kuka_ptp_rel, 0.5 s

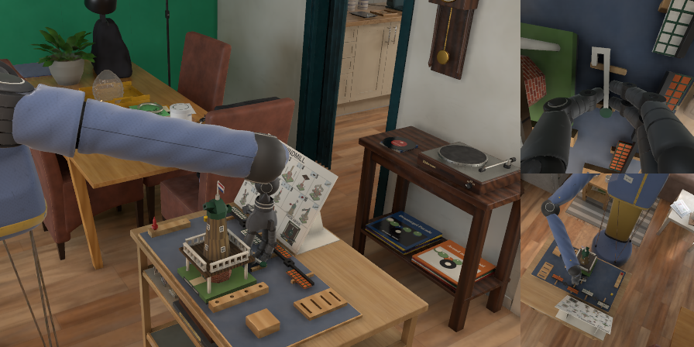R joints 75 25 -103 74 -72 -3 135, 802 -159 37, -12 -1 -99, 99 8 -12, 6, tips 0 -16 177, 15 12 179, -15 13 178. Torso joints 923. Base. Camera -174 -1420 1126, 55 71 -44, 80 -60 4

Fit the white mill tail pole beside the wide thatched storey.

PTP_REL {A1 0.42, A2 0.27, A3 0.29, A4 0.67, A5 -0.55, A6 0.06, A7 0.36}
GRIP(0.0)
SET_thumb({thumb_x 0.0, thumb_y 10.9, thumb_z -5.0})
SET_index({index_x 0.0, index_y -6.6, index_z -3.6})
SET_middle({middle_x 0.0, middle_y -6.5, middle_z -3.1})
